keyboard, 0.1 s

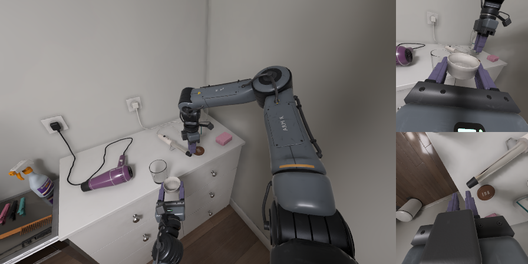R -30 552 582, -1 100 0, -32 -1 95, 18. L -99 546 367, -7 0 100, 100 0 7, 62. Head -74 37. Camera 1508, 0 61 79, 100 0 0

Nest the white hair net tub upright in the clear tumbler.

R> a7 r7 s22 L> x10
